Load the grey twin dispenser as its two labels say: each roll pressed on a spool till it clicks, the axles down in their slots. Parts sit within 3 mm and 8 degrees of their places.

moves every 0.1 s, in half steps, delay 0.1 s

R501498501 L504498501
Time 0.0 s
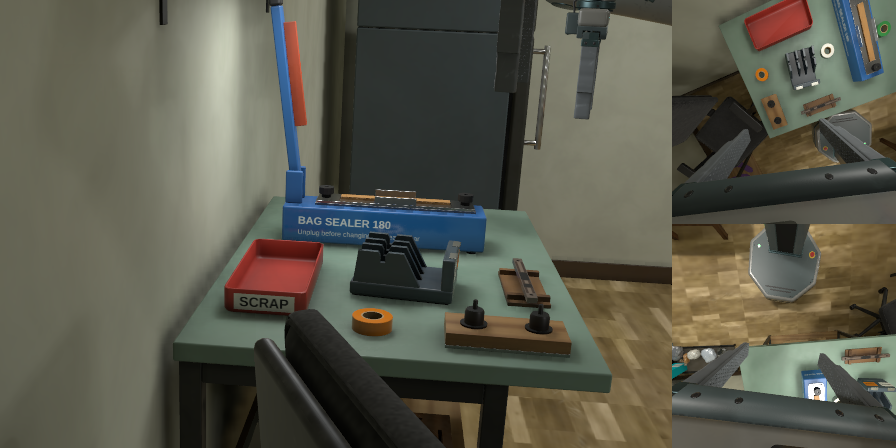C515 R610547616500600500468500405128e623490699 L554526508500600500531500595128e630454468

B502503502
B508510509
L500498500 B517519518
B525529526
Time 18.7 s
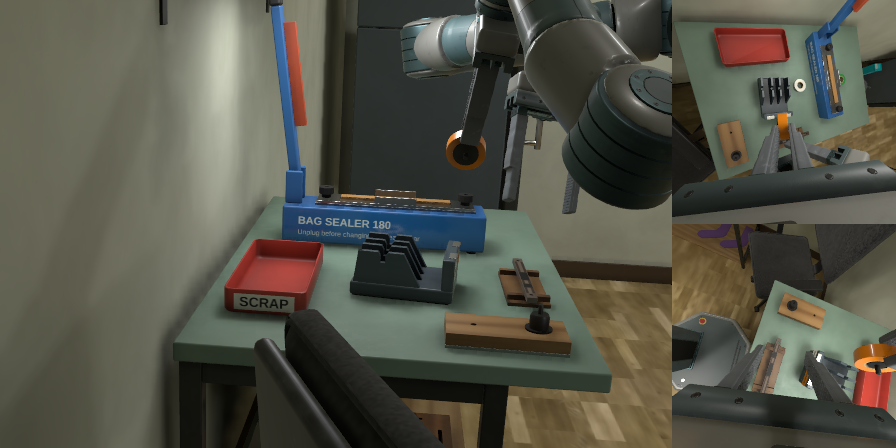C515 R573569531485592464402482494076e545523629 L544546527493593535515466593017e566528430

L430572588459508495500e419432630
L430576582459508495500e430450636
L434578575462508497500e442450629
L441576565469506499500e456468617
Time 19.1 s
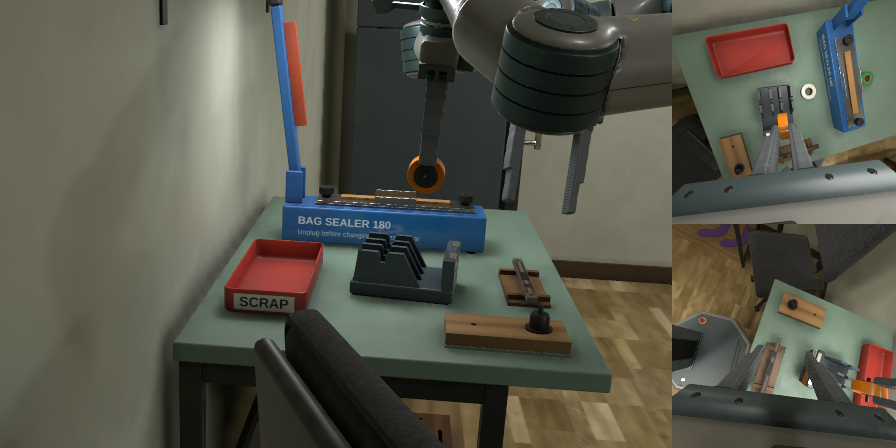C515 R573570532485592464402482494076e545522630 L533558540498599513518488598017e552516450

L451570550479504500500e470488592
L463560537487502499500
L477544522
L489526512
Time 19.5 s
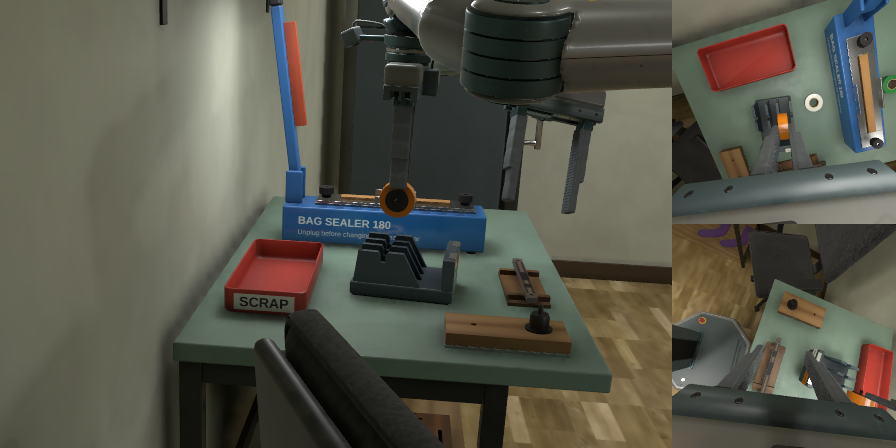C515 R573569532485592464402482494076e545522630 L525569548499600500520500598017e546512466

hold
hold
hold
hold
hold
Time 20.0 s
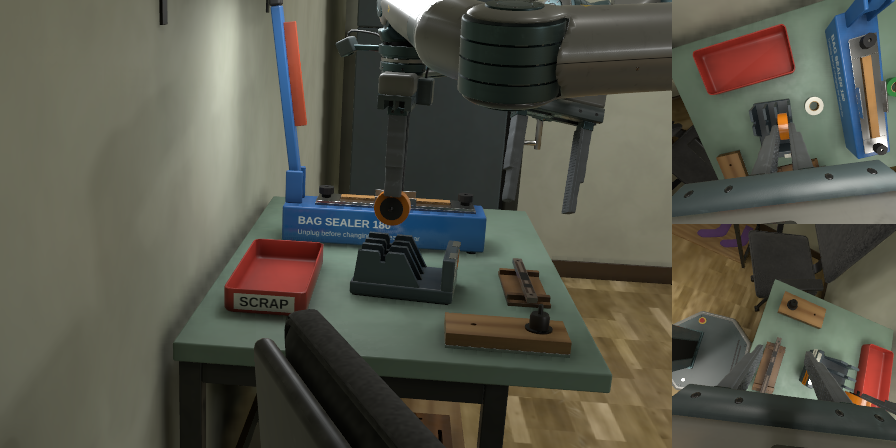C515 R573570532485592464402482494076e545522630 L524571549499600500520500598017e546514468

hold
R501500499
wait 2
L504512501
L506528500
L506548500
L503558500
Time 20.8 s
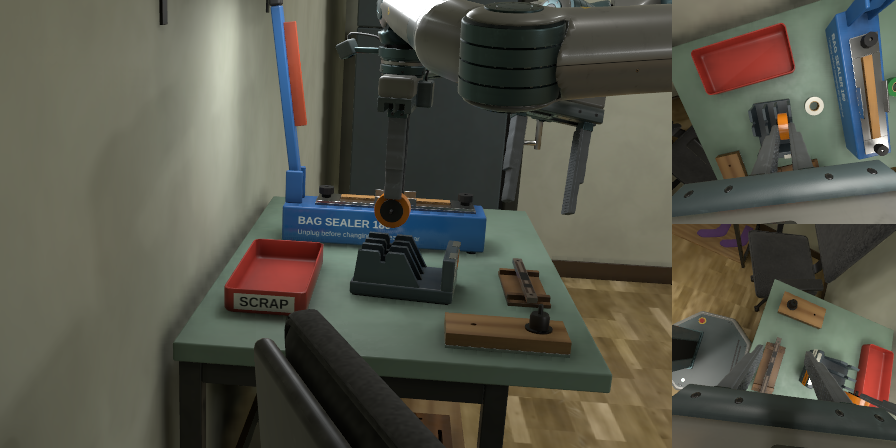C515 R573570532485592464402482494076e545523630 L524573549499600500520500598017e546515468

L503556500
L501548501
L503538500
L501530501
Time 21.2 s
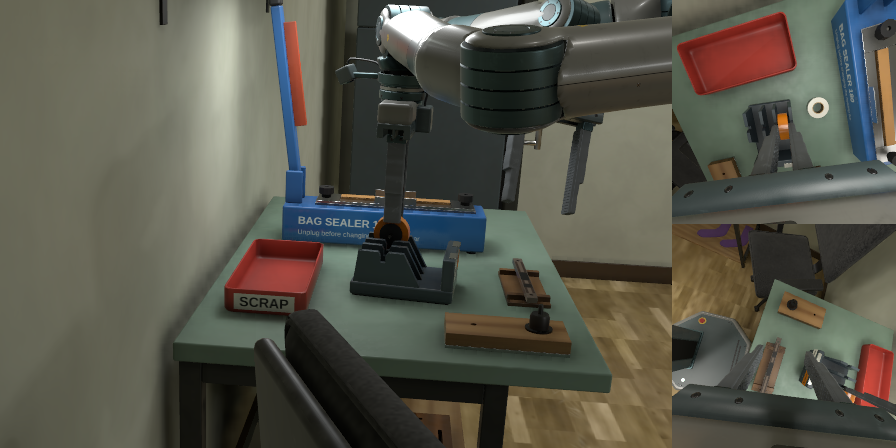C515 R573570531485592464402482494076e545523629 L524582549499600500520500598017e546520468

L503520500
hold
hold
hold
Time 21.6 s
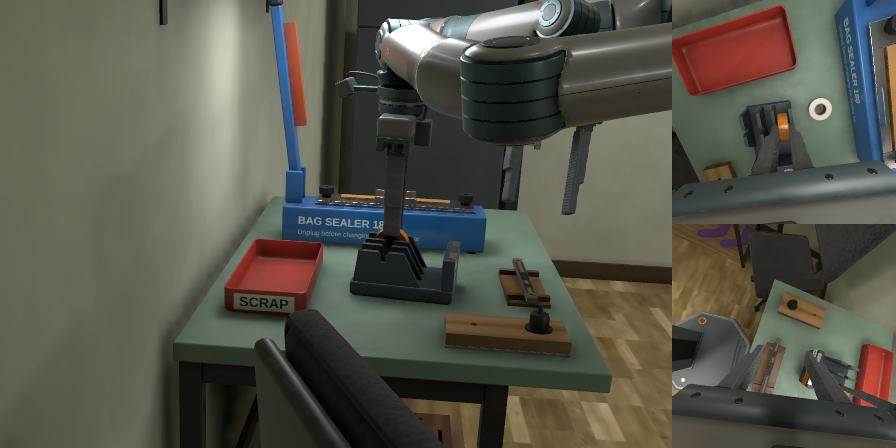C515 R573570531485592464402482494076e545523629 L524585549499600500520500598017e547523467

L503502500500500500521
hold
hold
hold
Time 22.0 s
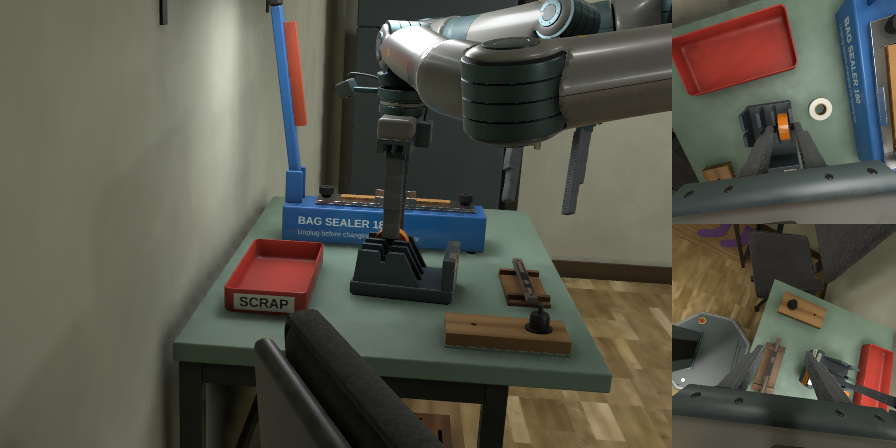C515 R573570532485592464402482494076e545523630 L524586549499600500520500598038e547523467

R499500507 L501490501
R492508517 L501478501
R479516535504500498500 L501462499
R464526554508500497500 L500444494501500501500
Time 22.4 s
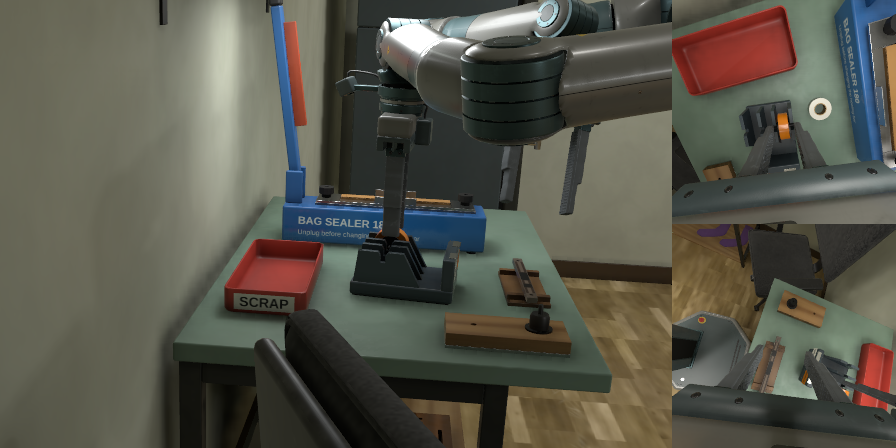C515 R572570533485592464402482494076e545523631 L524584549499600500520500598038e547523467

R445532572514502494500 L494430483504500501500
R427534585518502492500 L486420465510500501500
R412534593522504491500 L481414444513498501500e518460427
R402532595525502490500 L475414426516498501500e526462412
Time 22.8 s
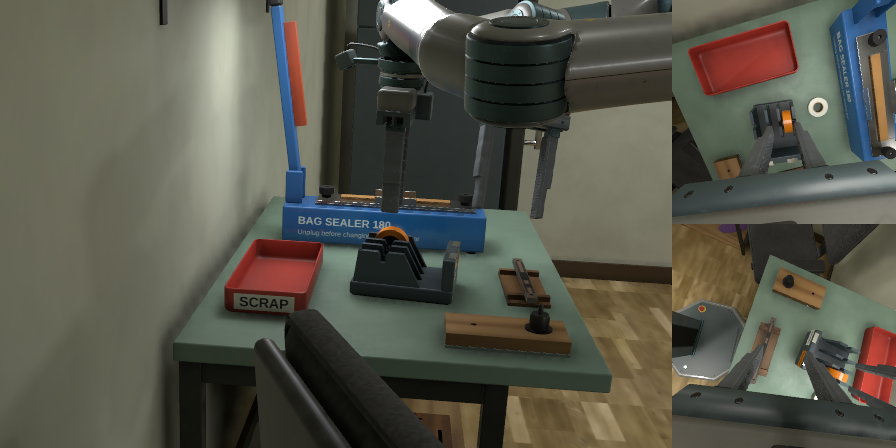C515 R564575542488594469401485493076e548524642 L523576547498600502520498598038e547518465

R397530592525502490500 L478418420516498501500e530464411
R391526590526502489500 L484426423516498501500
R388526587525504490500 L490438437
R388524581525504490500 L495452452508500500500
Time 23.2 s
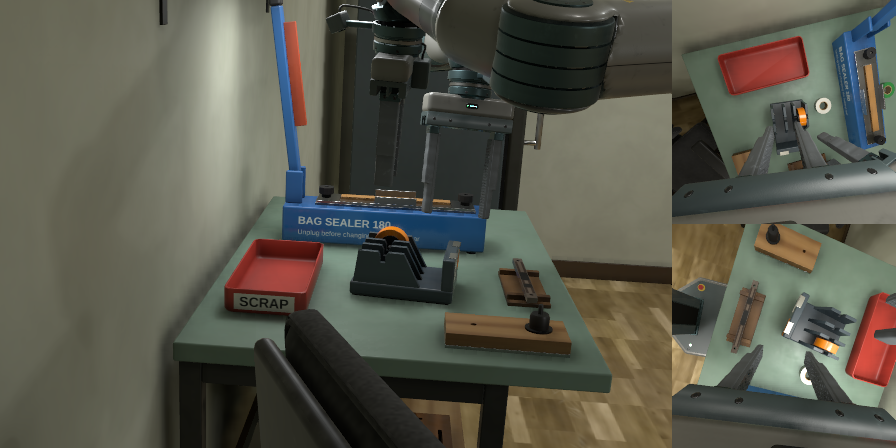C515 R548580556493598482401492493076e551521653 L520563535498599511519490598038e551512451

R396530573522504491500 L497466470
R411534559520502493500 L499482483
R432538541514502497500e495502487
R459540524510502498500e497508489
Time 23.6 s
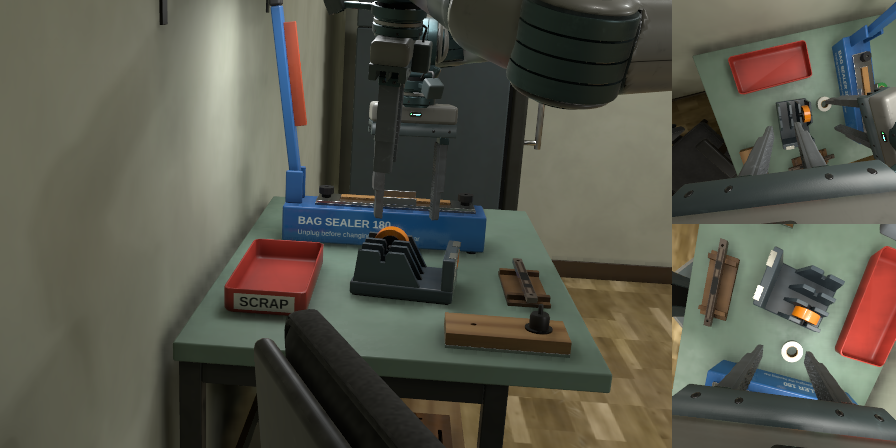C515 R531585568499600495400499494076e551520654 L519557529498599515519486597038e554510444

R479534514
hold
hold
hold
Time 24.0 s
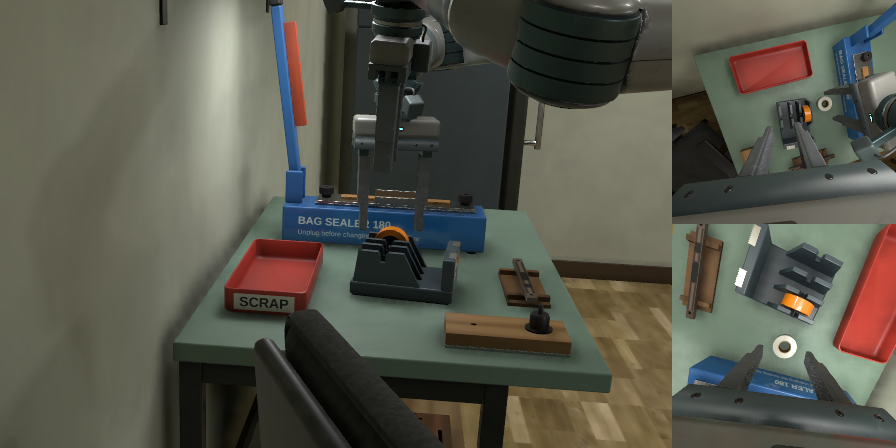C515 R525591571500600499400500495076e551521653 L519556529498599514519486597038e554509444

hold
hold
R501512499
R501526496
R501546496
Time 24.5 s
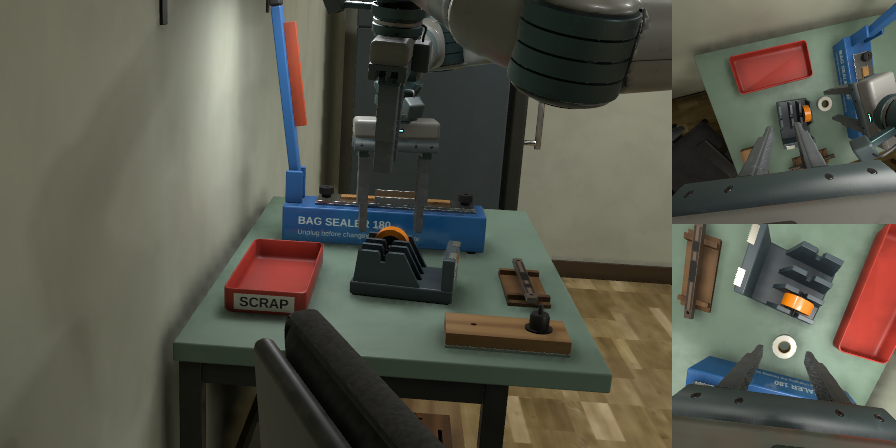C515 R525592571500600499400500495076e551521653 L519557529498599514519486597038e554509444

R501558496500498500500
R501558499
R503550500
R503532500
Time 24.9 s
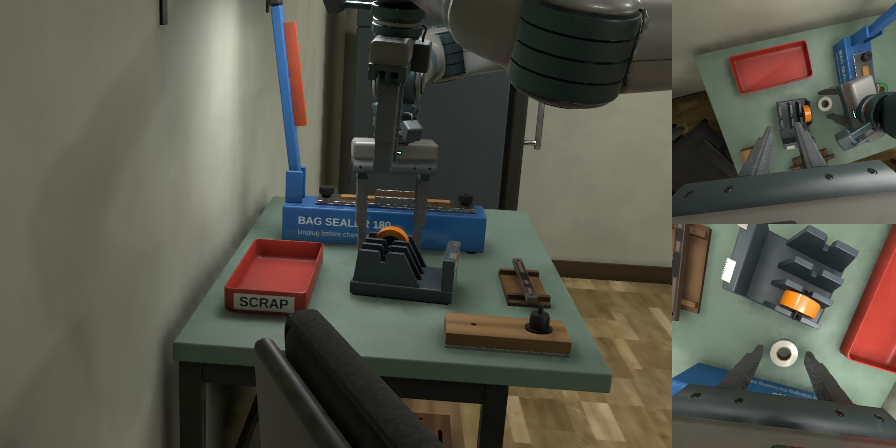C515 R525600571500600499400500494076e552526652 L519557529498599514519486597038e554509444

hold
hold
R501500501499500501466
R501498501
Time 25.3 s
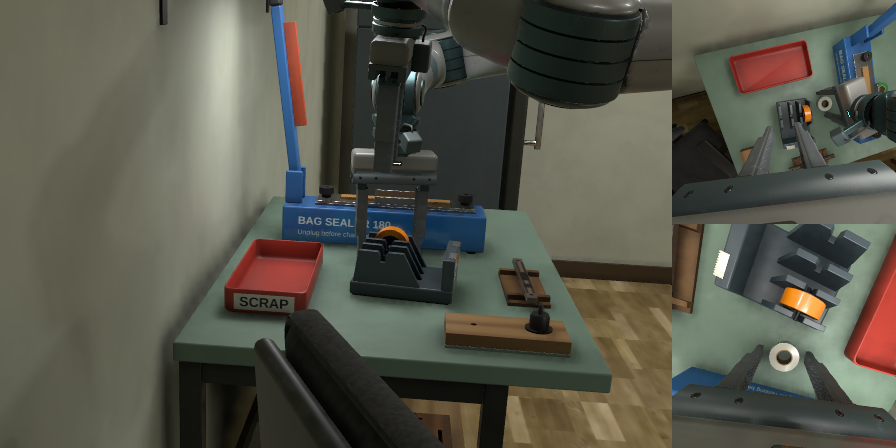C515 R525604571500600499400500494076e552528652 L519557529498599514519486597038e554509444

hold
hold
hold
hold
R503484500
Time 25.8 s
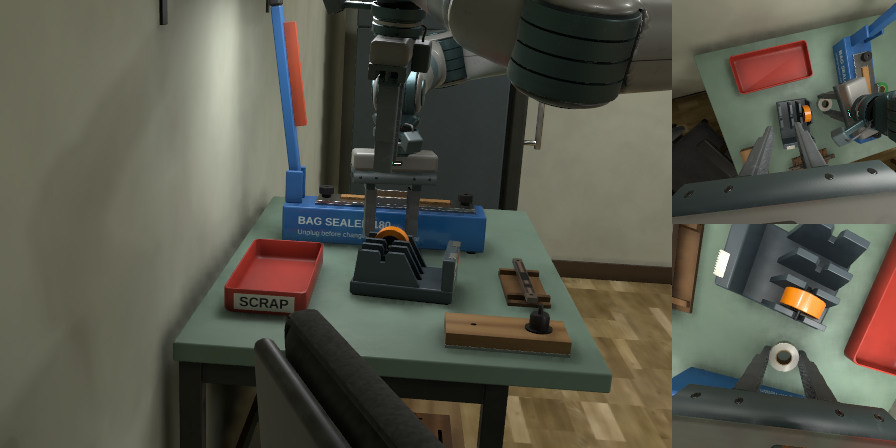C515 R525604571500600499400500494050e552528652 L519557529498599514519486597038e554509444

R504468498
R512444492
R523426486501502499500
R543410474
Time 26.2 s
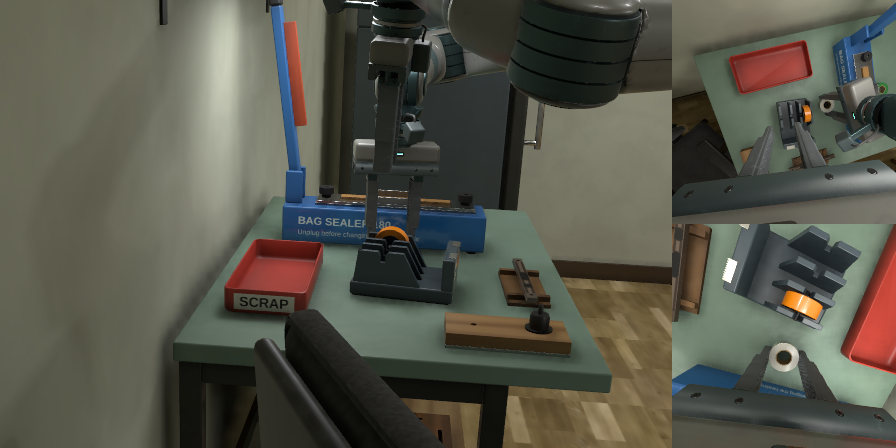C515 R526599570500600499400499494050e552527652 L519557529498599514519486597038e554509444

R561402460501502499500
R578408447500502500500
R589418435500504500500
R594434424
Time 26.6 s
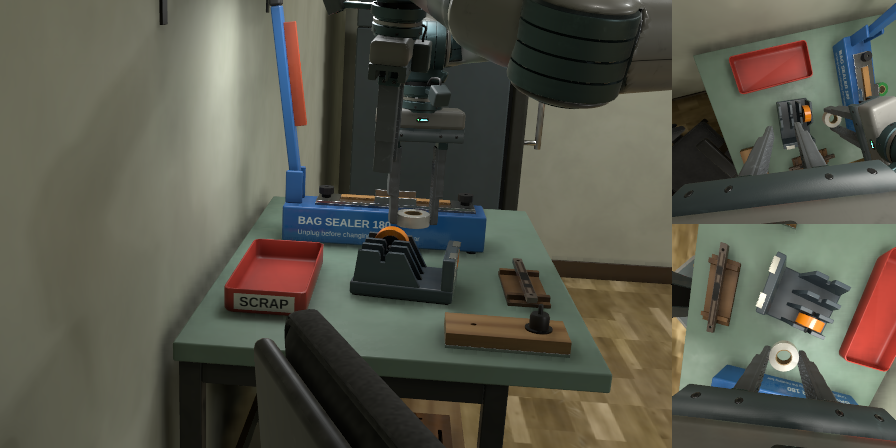C515 R535584564499600499400499496050e550519649 L519557529498599514519486597038e554509444

R595450414501504499500
R592466402501504499490e473482396
R586480394e475488388
R578494385
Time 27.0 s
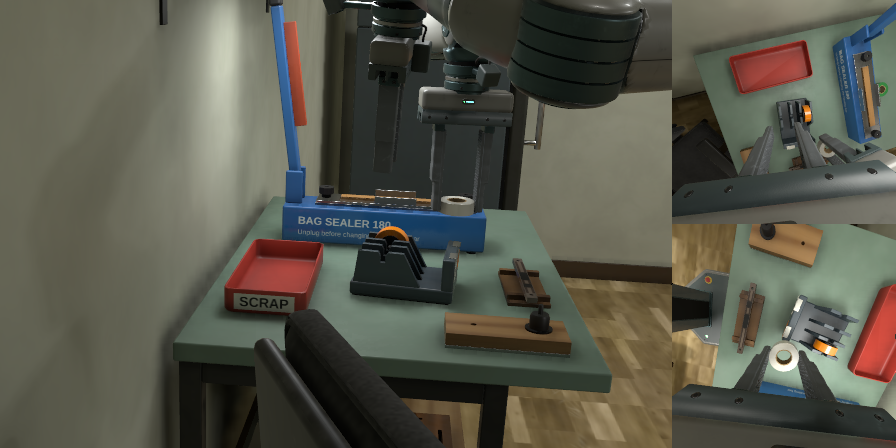C515 R550576550499600500400499498050e545515637 L519557529498599514519486597038e554509444

R571504381499502499500
R560512376499504499500
R551520373
R542524371
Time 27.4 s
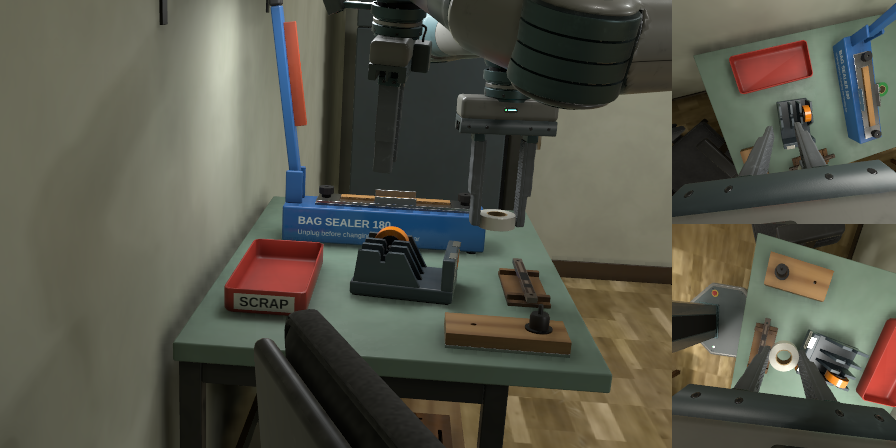C515 R560577531500600500400500499050e543515617 L519557529498599514519486597038e554510444

R535528372499504501500
R529526380
R523524391
R517518413
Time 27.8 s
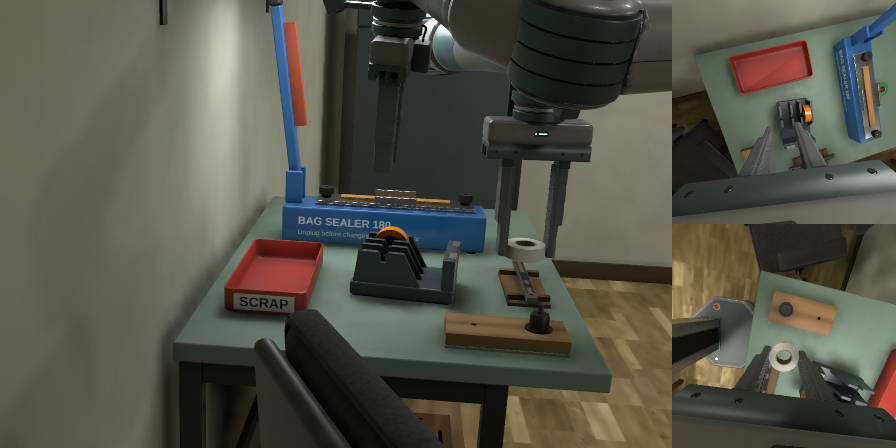C515 R566582511500600500400500501050e544518595 L519557528498599514519486597038e554510444

R513514433
R508508459
hold
hold
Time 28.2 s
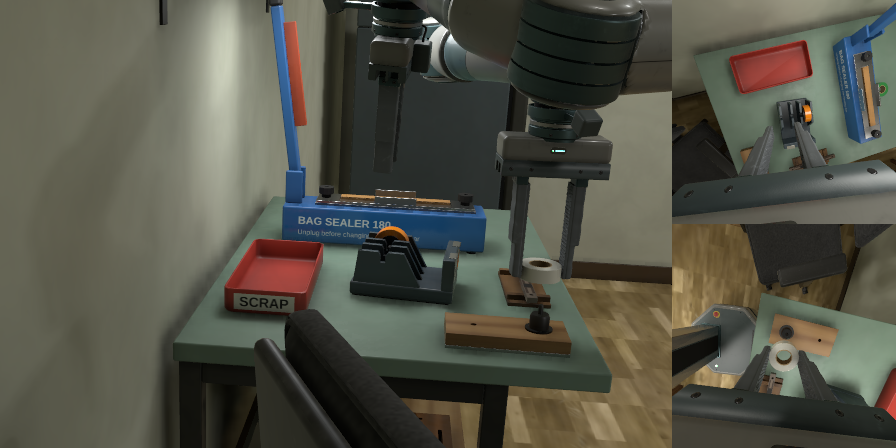C515 R567584501500600500400500501050e547519583 L519557528498599514519486597038e554510444

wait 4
R503496503
hold
hold
R501504490
R498512476
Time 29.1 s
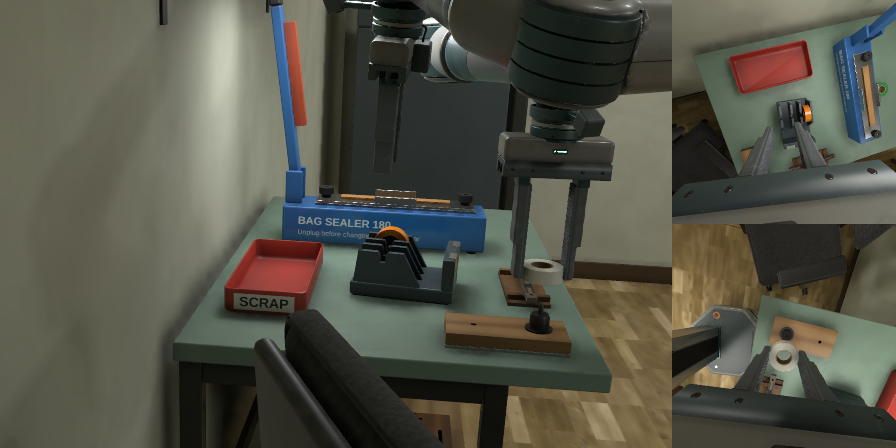C515 R568584500500600499400500501050e547519583 L519557529498599514519486597038e554510444

R497528465
R498540463
R500546473
R499546486497502500500
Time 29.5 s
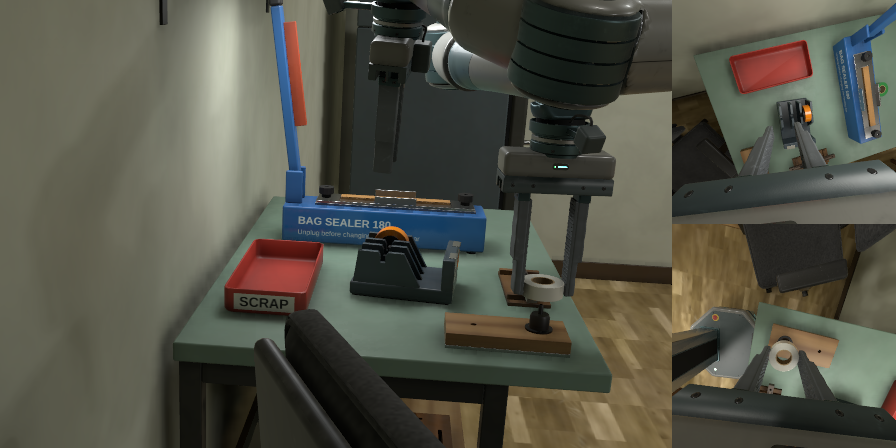C515 R567589495500600500400500502050e549521579 L519557528498599514519486597038e554510444

R501544496
R501544501
R501542501
R504538501
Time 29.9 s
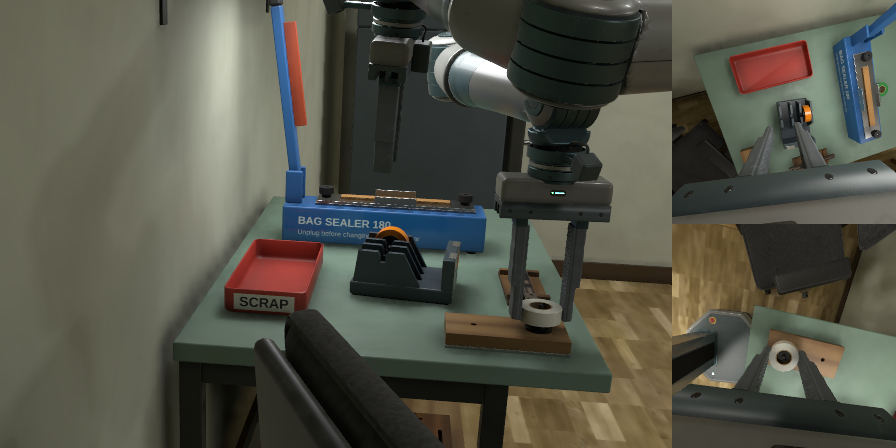C515 R567595494500600499400500502050e550526578 L519557529498599514519486597038e554510444

R503526500
R503522503
hold
hold
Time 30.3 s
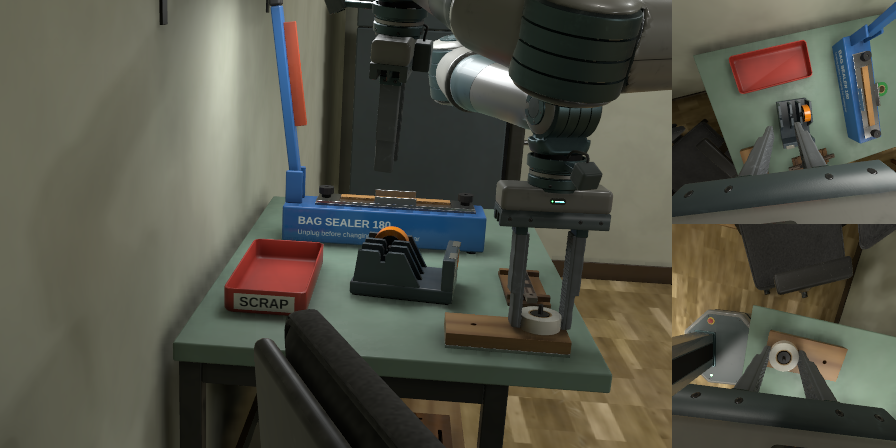C515 R567598494500600498400500502050e551527577 L519556529498599514519486597038e554509444

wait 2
R503506503
R502490504500500500500
R502466504497500500500
R499440507493502502500
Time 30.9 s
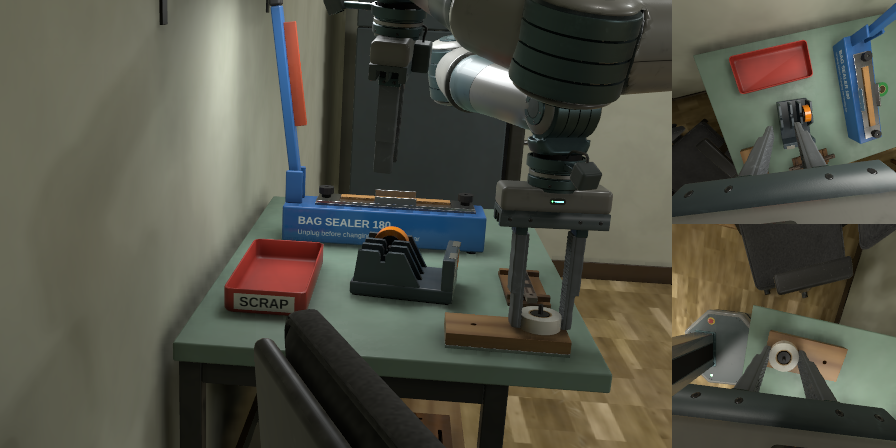C515 R567598493500600498400500502050e550527578 L519557529498599514519486597038e554510444

R496424516482502502500
R491426524472502504500
R482440538461502505500
R474452546455502505500
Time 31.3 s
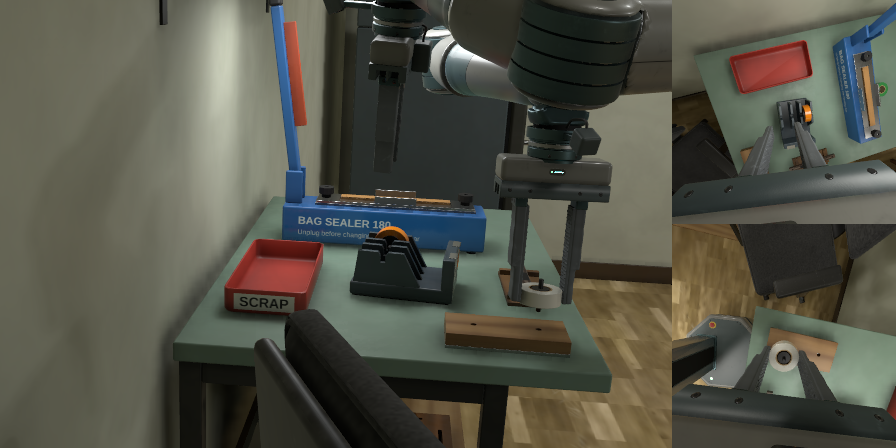C515 R566589495499600491400499503050e548523584 L519556528498599515519486597038e554509444

R468466552452502505500
R466472555451502506500
R463478555451504506500
R461480554451504506500
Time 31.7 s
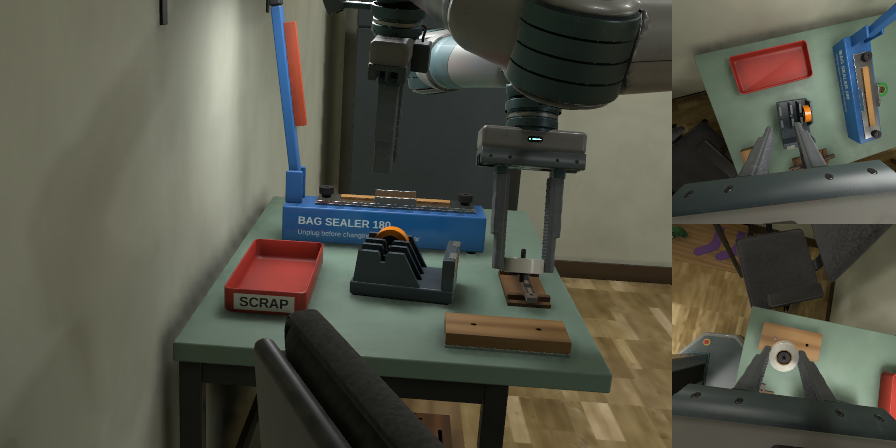C515 R561582502496594466400497505050e544527607 L519557529498599514519486597038e554510444

R459480554451504506500
R454480553449502508500
R451480553449502508500
R450480552449502508500
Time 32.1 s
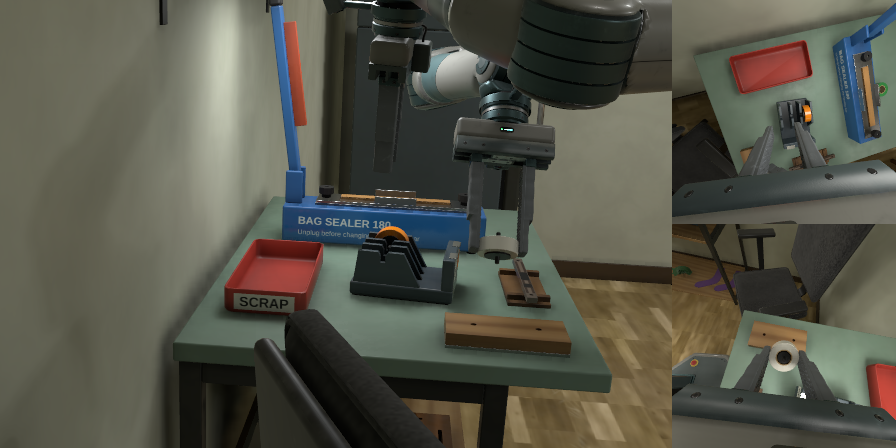C515 R554579510492582443400495508050e549537632 L519556529498599515519486597038e554510444

R448478550451504506500
R447476549451504506500
R446476548449504508500
R443476548449504508500
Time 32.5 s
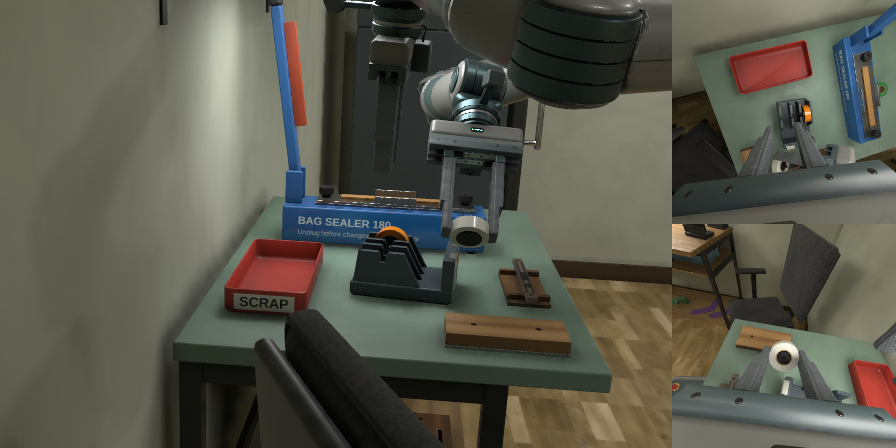C515 R546576518488563423401495511050e559547654 L519556529498599514519486597038e554510444

R443476545449502508500 L507494501
R440474542451502506500e548504571 L511490502503498500500
R438476541455504508500e536494555 L520490505504498498500
R438478538459506506500e534512537 L529490507507498498500
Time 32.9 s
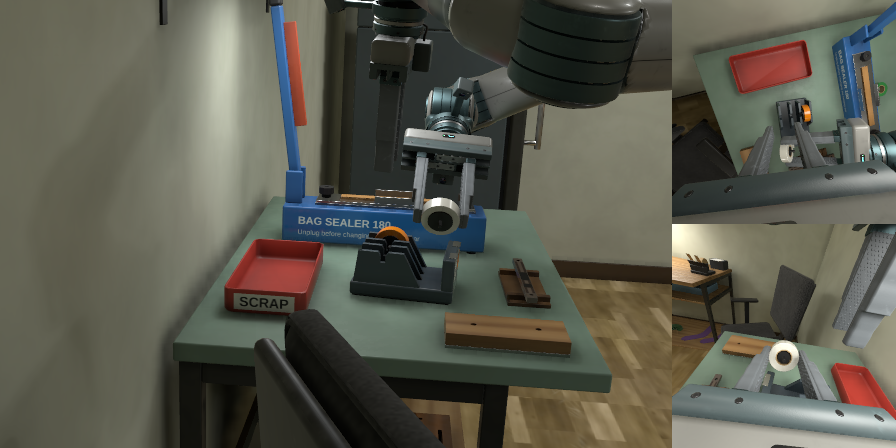C515 R537573525486540409401494513050e570552668 L519556529498599515519486597038e554509444

R441482535468506506500e535534518 L530496509508498497500
R446486529478504504500 L529502510508498497500
R461490522 L520504508
hold
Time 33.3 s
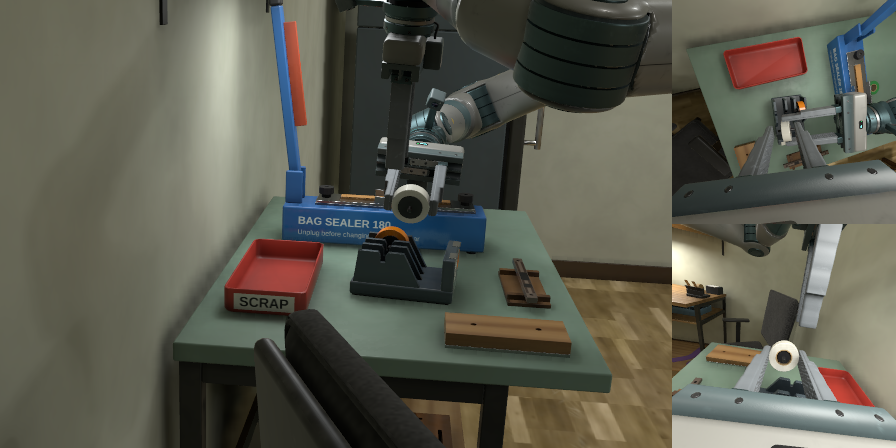C515 R528570531483522404401495516050e575555673 L523555530499598518518483597038e555510442

R493496505
R500498500499500501500
hold
hold
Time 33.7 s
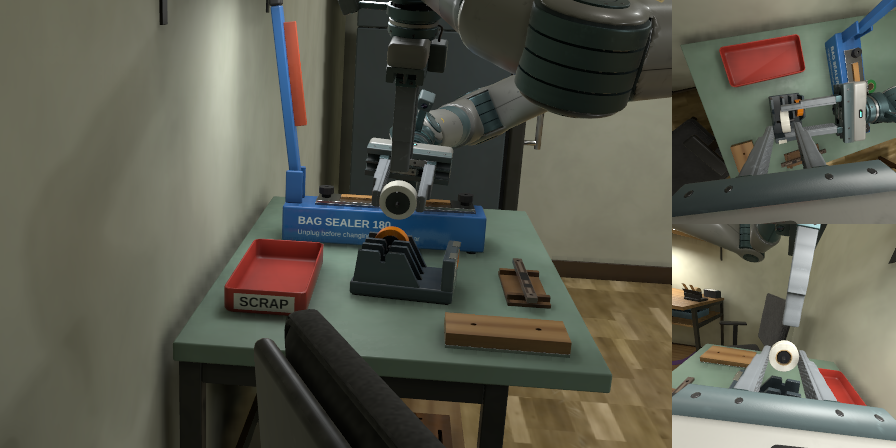C515 R524570533483519403402495517050e577558673 L524556531500598520517481597038e556511442

hold
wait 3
R504498496
hold
L503500497
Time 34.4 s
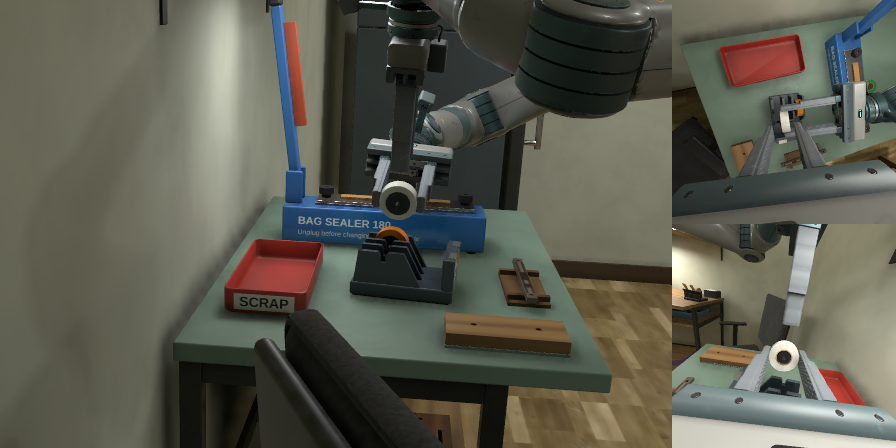C515 R524570533483518403402494517050e577558673 L524556531500598520517481597038e556511442

hold
hold
L503498500
hold
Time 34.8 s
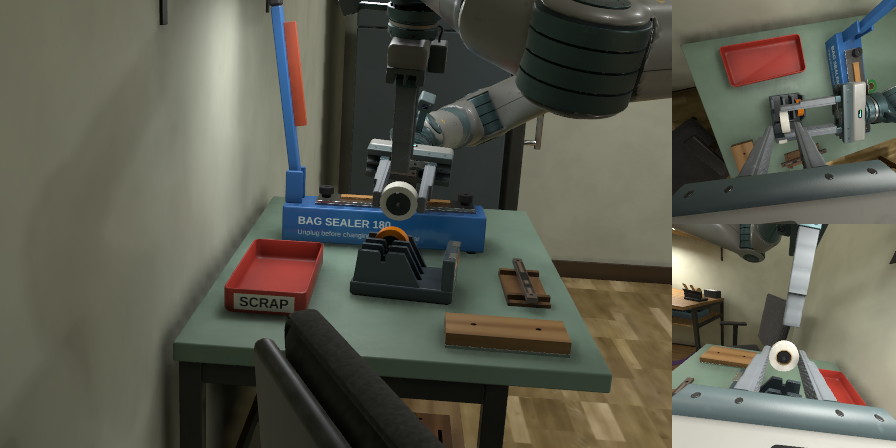C515 R525570532483518403402494517050e577558672 L524556530500598520517481597038e556511441

L503500503
L503508506
L505518507
L505532510
L503540511
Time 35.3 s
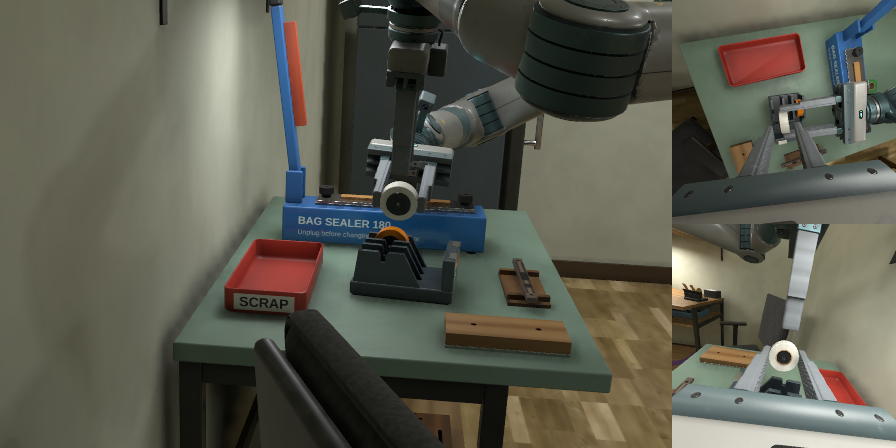C515 R525570532483518403402494517050e577558672 L525558531500598520517481597038e556512442

L503540511
L503532508
hold
hold
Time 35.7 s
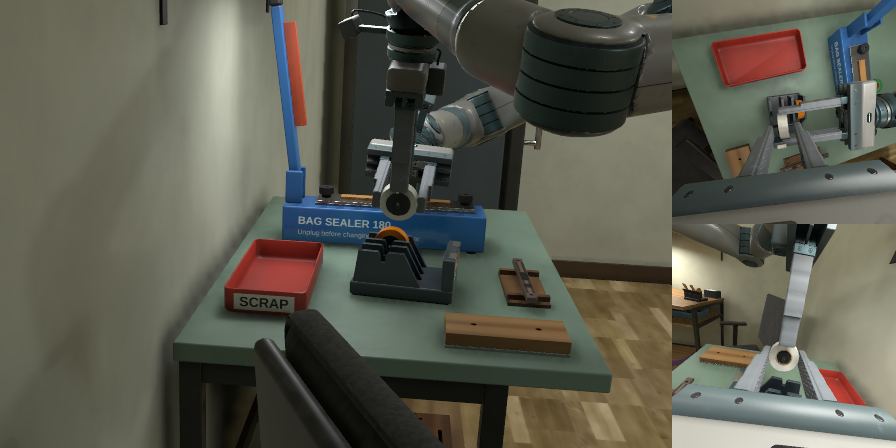C515 R524570532483518403402494517050e577558672 L525564533500598520517481597038e556516443

L503502500
L503500500500500500471
hold
hold
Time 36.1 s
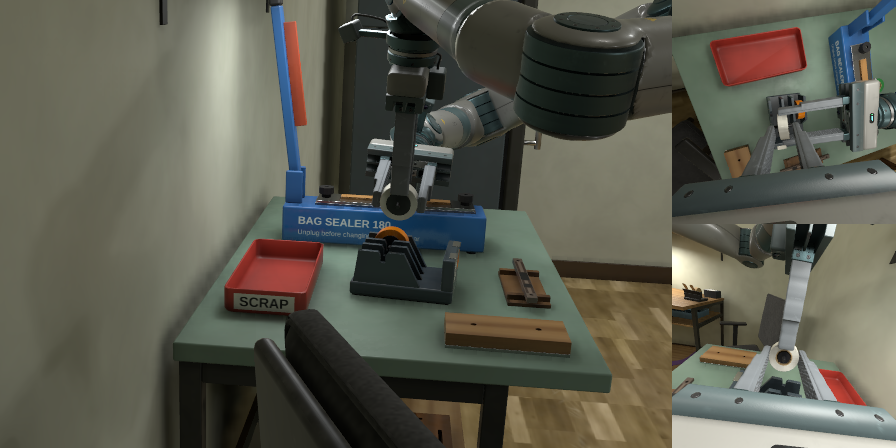C515 R525570532483518403402494517050e577558672 L525565533500598520517481597032e556516443

hold
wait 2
R503498500500500500526
hold
hold
